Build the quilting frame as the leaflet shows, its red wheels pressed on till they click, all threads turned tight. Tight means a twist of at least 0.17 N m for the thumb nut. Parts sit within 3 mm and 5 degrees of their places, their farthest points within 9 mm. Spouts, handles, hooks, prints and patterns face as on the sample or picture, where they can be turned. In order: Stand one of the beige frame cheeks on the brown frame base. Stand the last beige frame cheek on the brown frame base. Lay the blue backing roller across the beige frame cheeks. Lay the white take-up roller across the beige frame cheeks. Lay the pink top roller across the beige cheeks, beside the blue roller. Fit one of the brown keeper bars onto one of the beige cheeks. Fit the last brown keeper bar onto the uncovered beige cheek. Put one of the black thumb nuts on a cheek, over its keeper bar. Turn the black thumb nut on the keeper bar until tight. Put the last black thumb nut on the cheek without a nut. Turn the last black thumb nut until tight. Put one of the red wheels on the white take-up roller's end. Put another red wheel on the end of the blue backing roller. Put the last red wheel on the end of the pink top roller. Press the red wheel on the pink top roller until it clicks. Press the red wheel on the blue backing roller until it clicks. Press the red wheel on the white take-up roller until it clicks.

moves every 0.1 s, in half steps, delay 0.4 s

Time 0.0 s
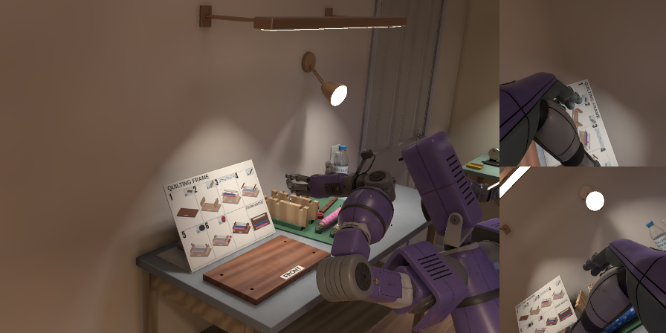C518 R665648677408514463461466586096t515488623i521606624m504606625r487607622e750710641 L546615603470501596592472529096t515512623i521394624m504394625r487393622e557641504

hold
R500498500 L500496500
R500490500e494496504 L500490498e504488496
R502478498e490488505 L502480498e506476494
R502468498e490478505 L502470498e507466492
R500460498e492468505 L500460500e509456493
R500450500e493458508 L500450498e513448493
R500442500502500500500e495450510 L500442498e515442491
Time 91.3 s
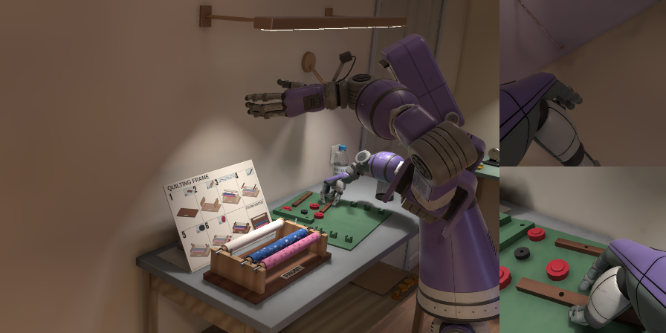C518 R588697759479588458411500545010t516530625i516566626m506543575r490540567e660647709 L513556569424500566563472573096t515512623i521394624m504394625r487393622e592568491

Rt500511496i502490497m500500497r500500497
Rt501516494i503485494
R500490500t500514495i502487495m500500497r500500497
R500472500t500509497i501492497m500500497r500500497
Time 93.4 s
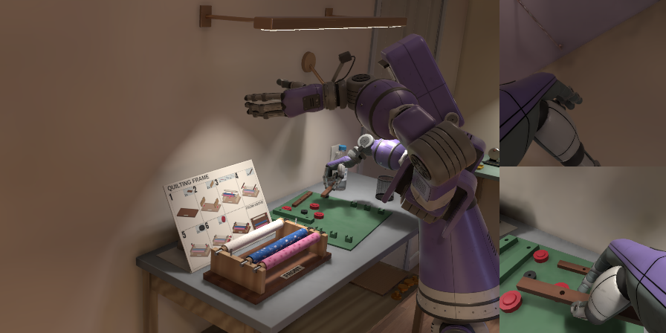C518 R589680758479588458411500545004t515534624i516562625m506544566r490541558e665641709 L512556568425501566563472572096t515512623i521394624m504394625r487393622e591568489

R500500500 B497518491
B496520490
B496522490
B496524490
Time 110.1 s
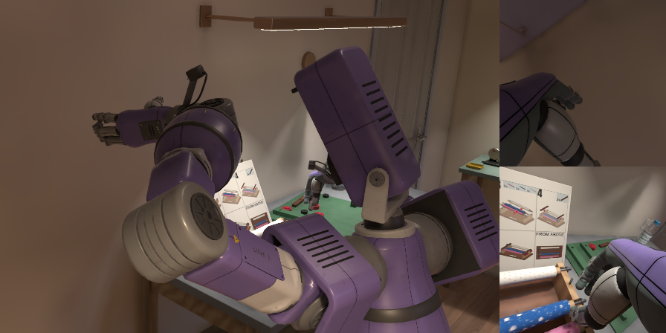C518 R553652639480598505487492599024t515528624i521567625m504567625r488568622e623639573 L449556500461501592588472538096t515512623i521394624m504394625r487393622e486568395

B508463517
B508461518
B508461518
B508460518
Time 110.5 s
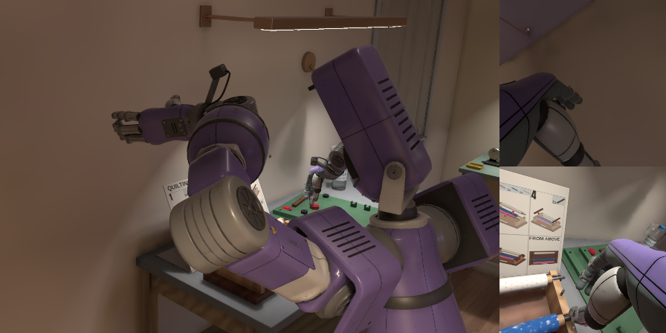C518 R555652649480598505482492598024t515528624i521567625m504567625r488568622e628639587 L457556506457500590587472542096t515512623i521394624m504394625r487393622e498568402

B509459519
B509458519
B509457520
B509458519
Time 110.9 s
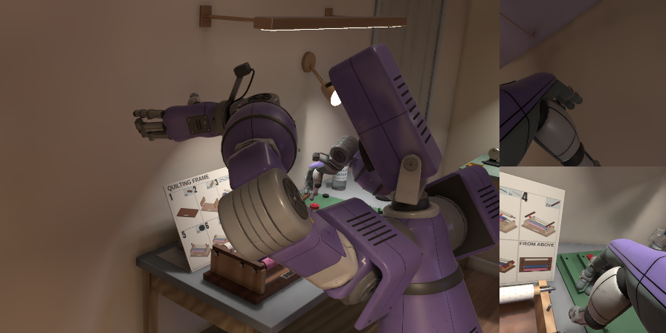C518 R556652661479598503477492597024t515528624i521567625m504567625r488568622e632639602 L465556512452500588584472546096t515512623i521394624m504394625r487393622e512568411

B509457520
B509458520
B509457520
B510457520
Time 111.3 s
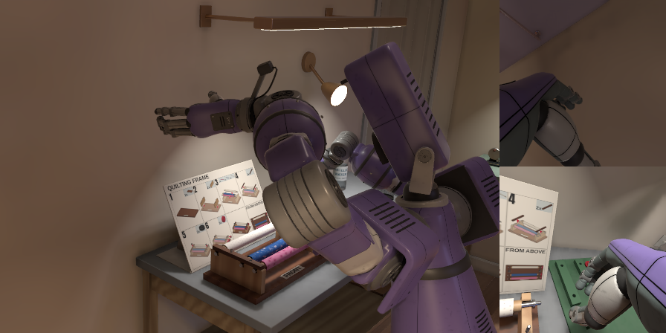C518 R556652673479598502472492596024t515528624i521567625m504567625r488568622e635639620 L474556520447500585582472551096t515512623i521394624m504394625r487393622e527568422

B509458519
B509458519
B509457519
B509458519
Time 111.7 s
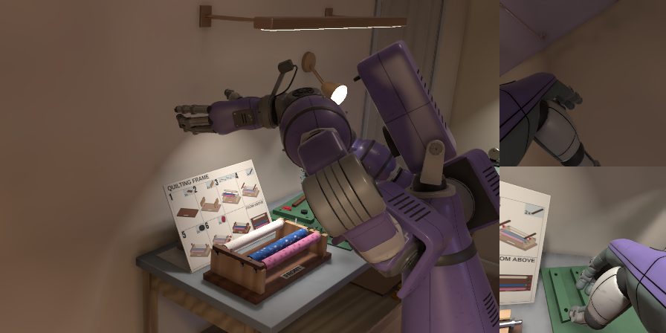C518 R556652686479598501467492594024t515528624i521567625m504567625r488568622e638639637 L483556528443500582579472555096t515512623i521394624m504394625r487393622e541568433

B509460519
B509460519
B508460518
B508462517
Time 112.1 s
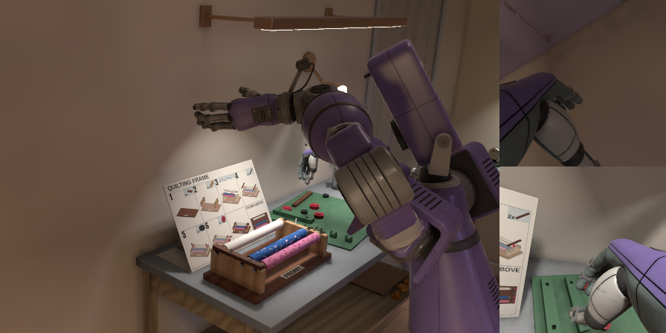C518 R555652699479598500462492592024t515528624i521567625m504567625r488568622e639639654 L490556537438500579576472559096t515512623i521394624m504394625r487393622e553568446

B508464517
B507465516
B507466516
B507467515
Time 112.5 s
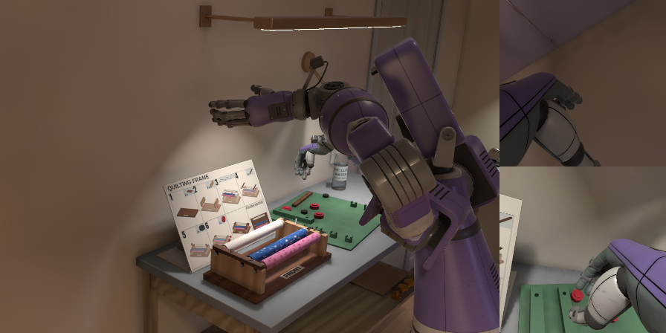C518 R553652711479598499457492590024t515528624i521567625m504567625r488568622e640639671 L497556546434501575572472563096t515512623i521394624m504394625r487393622e565568458

B507468515
B506470514
B506472513
B505474512
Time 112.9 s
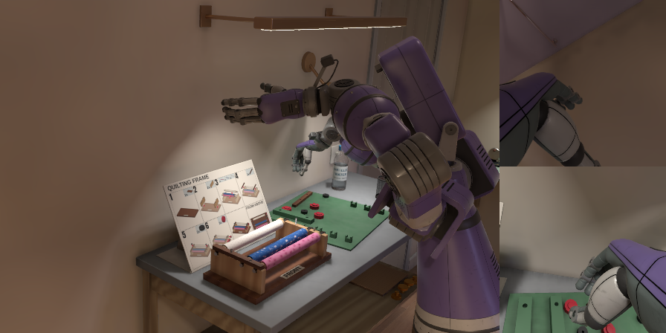C518 R551652720479598498453492588024t515528624i521567625m504567625r488568622e639639684 L503556554431500572569472567096t515512623i521394624m504394625r487393622e574568468

B505475511
B505477510
B505479509
B504482508
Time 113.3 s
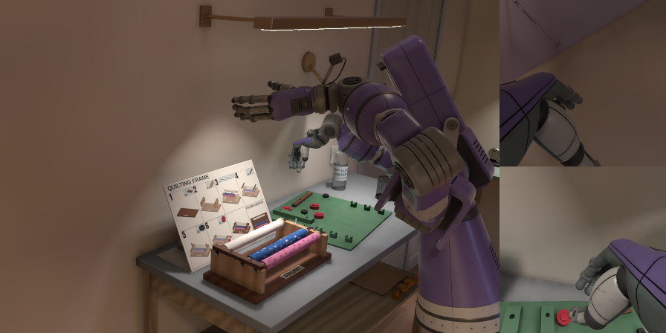C518 R549651729479598497449492586024t515528624i521567625m504567625r488568622e639639696 L507556560428500570567472569096t515512623i521394624m504394625r487393622e582568478

B503484508
B502486507
B502488506
B502490504
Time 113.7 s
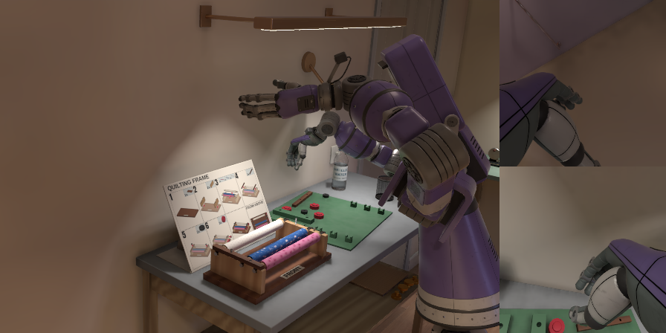C518 R547652736479598497447492585024t515528624i521567625m504567625r488568622e638639705 L510556566426501568565472571096t515512623i521394624m504394625r487393622e587568485

B502493503
B501495502
hold
hold
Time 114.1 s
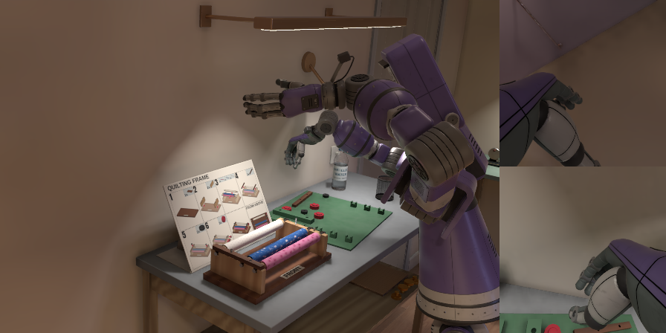C518 R546652739479598496446492584024t515528624i521567625m504567625r488568622e638639710 L512556568425500566564472572096t515512623i521394624m504394625r487393622e590568489

hold
hold
hold
hold
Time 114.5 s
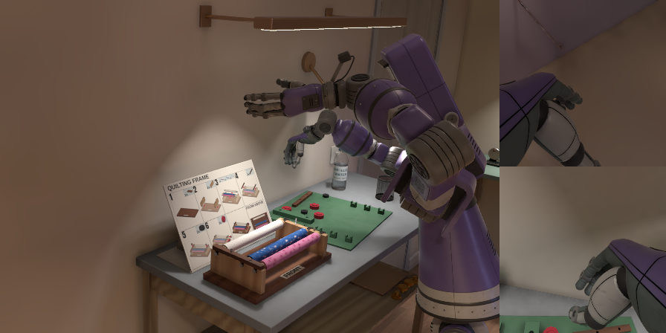C518 R546652740479598496445492583024t515528624i521567625m504567625r488568622e637639711 L512556569425500566563472572096t515512623i521394624m504394625r487393622e591568491

hold
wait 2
Re508484507
Re517468513
Re521458518
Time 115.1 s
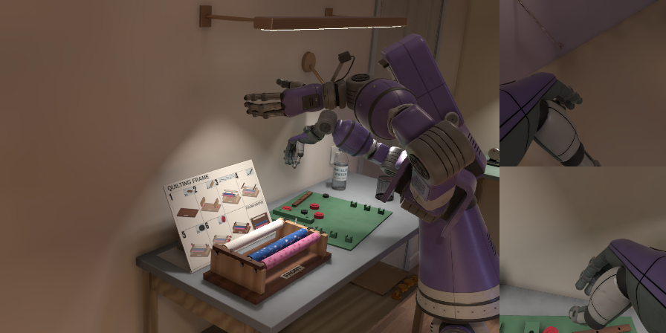C518 R546652740479598496445492583024t515528624i521567625m504567625r488568622e637639711 L512556569425501566563472572096t515512623i521394624m504394625r487393622e591568491

Re519458515
Re515460513
Re515460511
Re511466509
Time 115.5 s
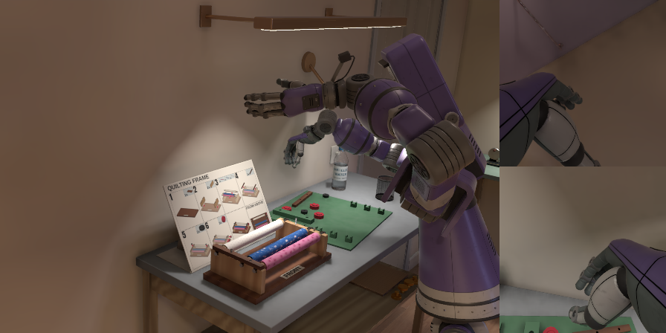C518 R546652740480598496445492583024t515528624i521567625m504567625r488568622e640634713 L512556569425501566563472572096t515512623i521394624m504394625r487393622e591567491

hold
hold
hold
R514508525502492496500
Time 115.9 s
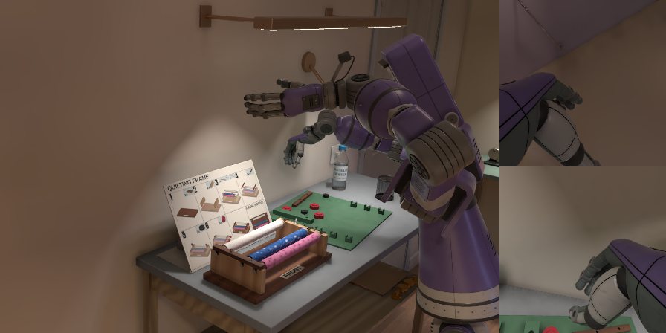C518 R546652740480598496445492583024t515528624i521567625m504567625r488568622e643626716 L512556569425501566563472572096t515512623i521394624m504394625r487393622e591568491

R530520550503482492500
R544546576505474490500
R550572584505470488500
R554592588505468486500
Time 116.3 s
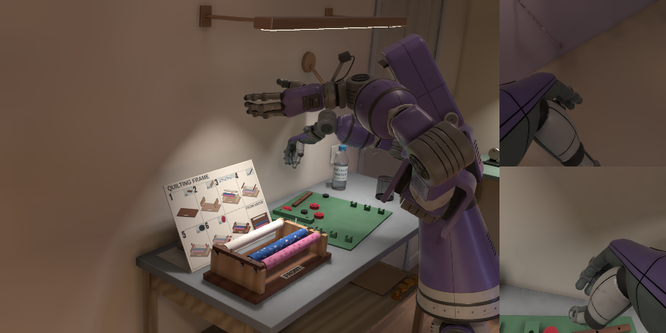C518 R547652741481598496444492582024t515528624i521567625m504567625r488568622e644625716 L512556569425500566563472572096t515512623i521394624m504394625r487393622e591568491

R552596584507468486500
R550602582507466486500
R545598574507468488500
R532582555507476490500
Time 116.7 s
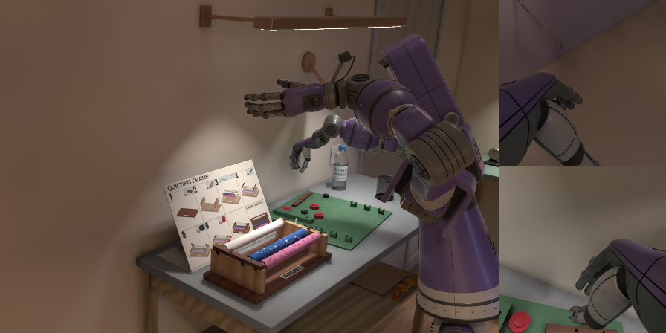C518 R557665757489599496428495569024t515528624i521567625m504567625r488568622e650627716 L512556569425501566563472572096t515512623i521394624m504394625r487393622e591568491

R520560534505484492500
R507530513502490496500
R504510504502496498500
hold
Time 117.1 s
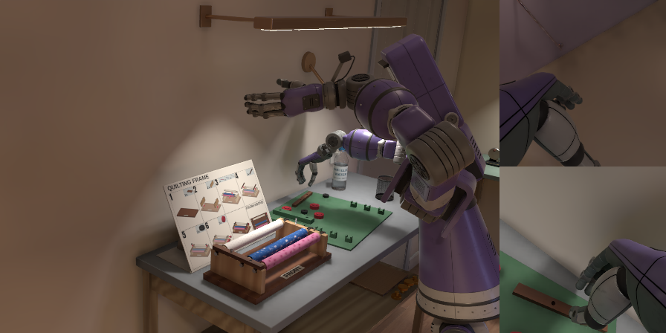C518 R566685772498600499415499552024t515528624i521567625m504567625r488568622e646632715 L512556569425501566563472572096t515512623i521394624m504394625r487393622e591568491

R500500500
R498500498
R488498493500498500500
R479496490
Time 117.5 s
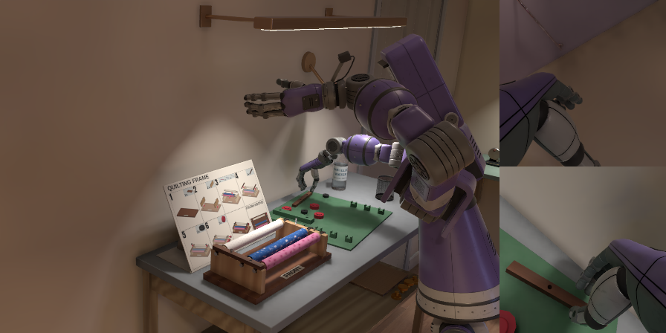C518 R567688774500600500413500549024t515528624i521567625m504567625r488568622e643633714 L512556569425500566563472572096t515512623i521394624m504394625r487393622e591568491

R475498490500498500500
R481502493500498500500
hold
R496500498
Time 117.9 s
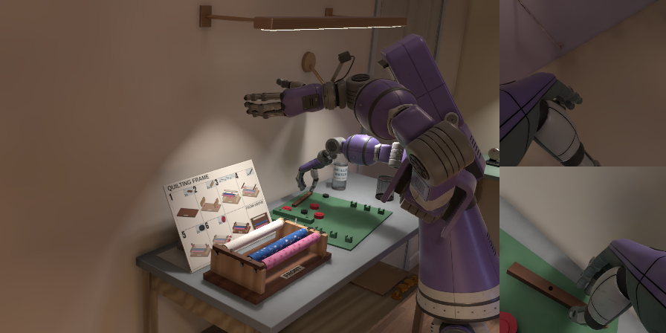C518 R565688773500600500412500548024t515528624i521567625m504567625r488568622e642633714 L512556569425500566563472572096t515512623i521394624m504394625r487393622e591568491

hold
hold
R502522500
R502542500500498500500
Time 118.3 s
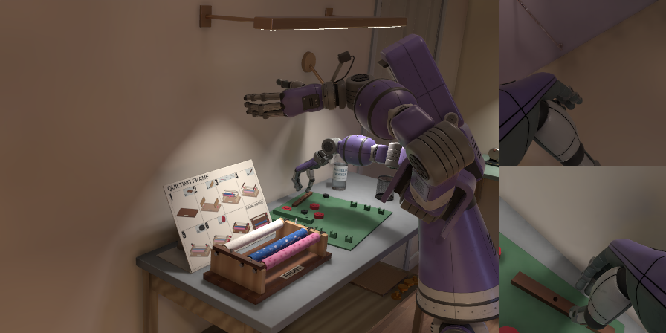C518 R563688772500600500412500547024t515528624i521567625m504567625r488568622e640634713 L512556569425501566563472572096t515512623i521394624m504394625r487393622e591568491

R502546498e490512493
R500536500t500502500i500498500m500497500r500497500e492508495
R500520500t500504500i500496500m500495500r500494500e496504498
R500512500t500504500i500496500m500495500e498504498
Rt500504500i500496500m500495500r500494500e502500498
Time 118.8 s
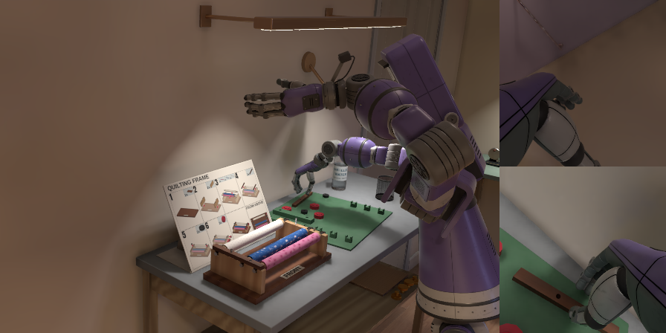C518 R563694772500600500411500546024t515528624i521567625m504567625r488568622e639636713 L512556569425501566563472572096t515512623i521394624m504394625r487393622e591568491

Rt500503500i500496500m500495500r500494500
Rt500499500i500496500m499500500r500494500
Rt500501500i500499500m500499500r500499499
Rt500508498i500498499m500498499r500498499
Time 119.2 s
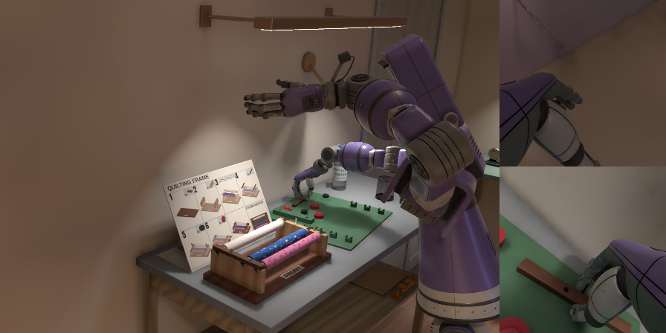C518 R563697772500600500411500546016t515531624i521563625m504562625r488562622e638636712 L512556569425500566563472572096t515512623i521394624m504394625r487393622e591568491

Rt501514496i500496498m500496498
Rt501516495i499493497m500496498r500499500
R500496500r500499499
R500476500i500492498r500498499
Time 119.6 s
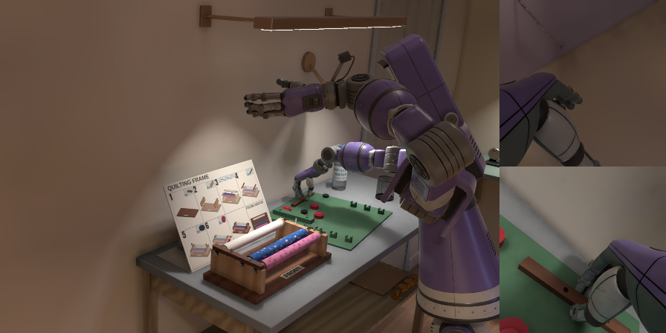C518 R563697772500600500411500546015t515530625i521560626m504560626r488558622e638637712 L512556569425501566563472572096t515512623i521394624m504394625r487393622e591568491

R502452498m501496499
R515428493t500513496r500499500
R531416484
R560418472
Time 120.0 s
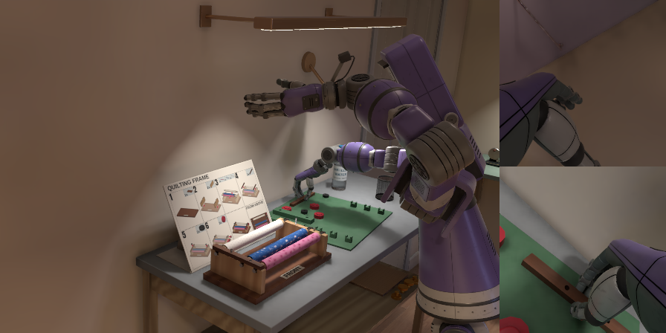C518 R563697772500600500411500546012t516533624i520561625m504559625r487558621e639636713 L512556569425501566563472572096t515512623i521394624m504394625r487393622e591568491

R587430458500500500500
R606440450
R610444446
R610448446
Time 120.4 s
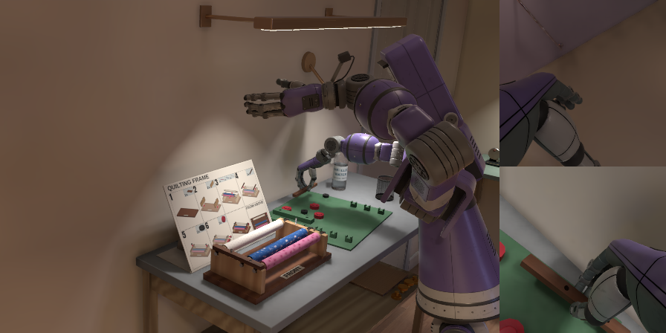C518 R567682770500600500411500546012t516533624i521561625m505560626r487558622e651629716 L512556569425500566563472572096t515512623i521394624m504394625r487393622e591568491

R606452448
R583462460
R556472474e552454470
R527486488
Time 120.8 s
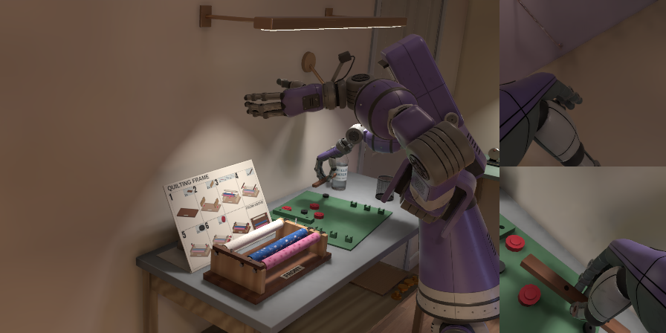C518 R588670760500600501411499547012t516533624i521561625m505560626r487558622e678614713 L512556569425500566563472572096t515512623i521394624m504394625r487393622e591568491

hold
hold
R500500500
hold
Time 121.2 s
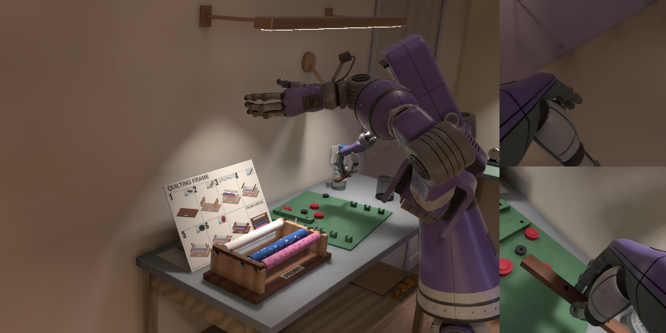C518 R603663752500600501411499546012t516533624i521561625m505560626r487558622e690602707 L512556569425500566563472572096t515512623i521394624m504394625r487393622e591567490

B500501500
B500504500
B500507500
B500510500
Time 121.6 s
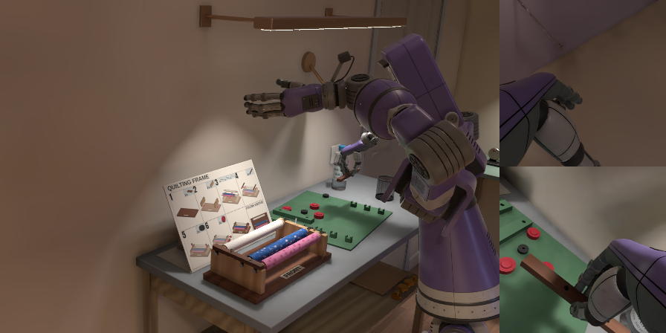C518 R603663752500600500411500546012t516533624i521561625m505560626r487558622e690602707 L512556569425501566563472572096t515512623i521394624m504394625r487393622e591567491

B501512499
B501515499
B501518499
B500520500
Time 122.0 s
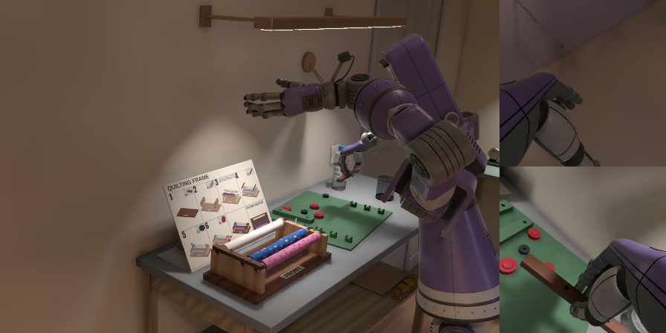C518 R603663751500600500411500546012t516533624i521561625m505560626r487558622e689603705 L512556568425501566563472572096t515512623i521394624m504394625r487393622e590567488

B500523499
Rt499513496i499492497m500495498r501498499 B501525499
B501528499
B501530499
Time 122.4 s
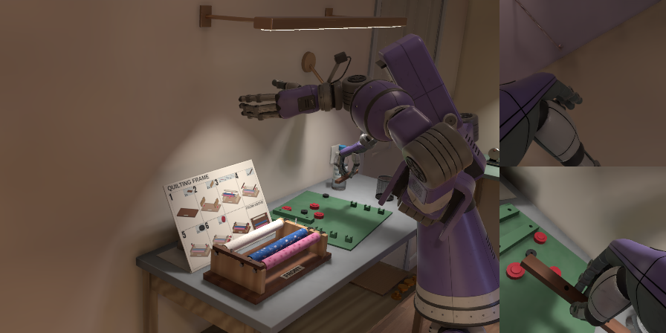C518 R600663745500600500412500547012t516533624i521561625m505560626r487558622e686603698 L508556563425501566563472572096t515512623i521394624m504394625r487393622e587567482

B501532499
B501534499
B501535499
B501537499
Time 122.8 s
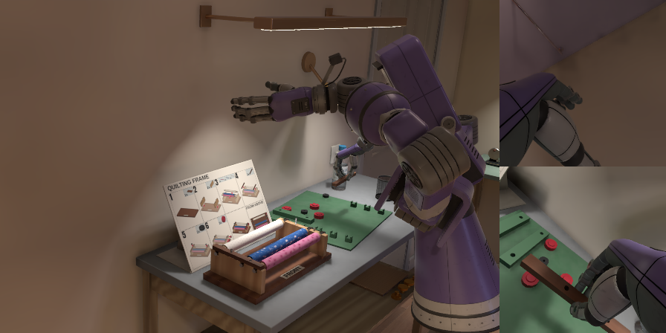C518 R596663736500600500412500547012t515532624i521560625m504559625r488558621e681603688 L504556553425501566564472572096t515512623i521394624m504394625r487393622e581567473

B501538499
B501539499
B502540498
B502540498
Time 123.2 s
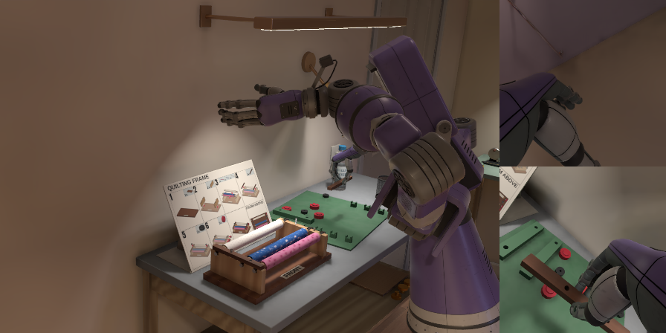C518 R590663723500600500412500547012t515532624i521560625m504559625r488558621e675603675 L497556541425501567564472572096t515512623i521394624m504394625r487393622e574567460

B501542498
B501542499
B501542499
B502542499
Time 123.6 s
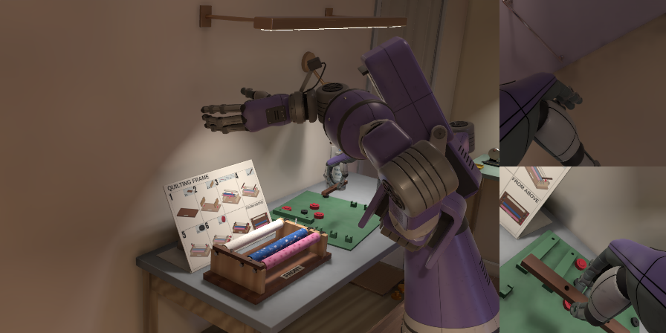C518 R583662709500600500412500547012t515532624i521560625m504559625r488558621e667603661 L489556527426500567564472572096t515512623i521394624m504394625r487393622e566567446

Rr500499500 B501543498
B501542498
B501541499
B502541499
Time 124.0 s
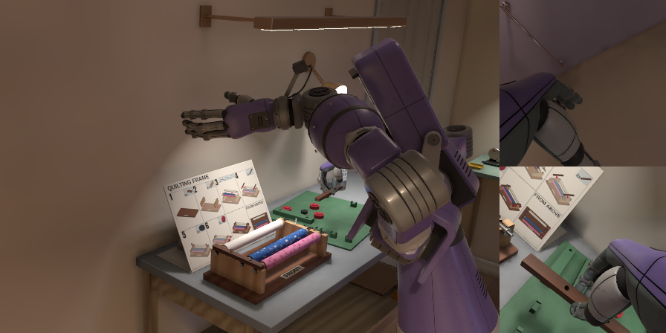C518 R575662694500600500412500548012t515532624i521560625m504559625r488558621e660603645 L481556512426500567564472571096t515512623i521394624m504394625r487393622e557567431

B502540499
B501538498
B501538499
B501536499
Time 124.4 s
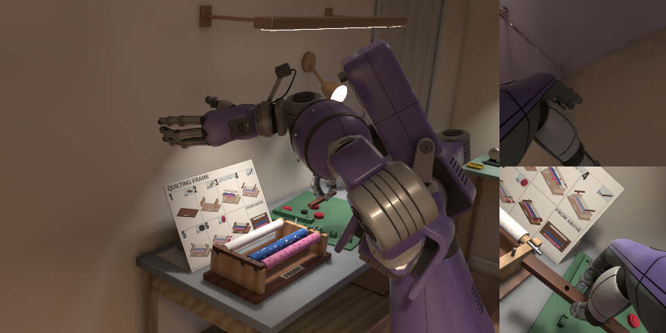C518 R567662679500600500412500548012t515532624i521560625m504559625r488558622e652603630 L473556498426500567565472571096t515512623i521394624m504394625r487393622e549567416

B501535499
B501533499
B501531499
B501528499
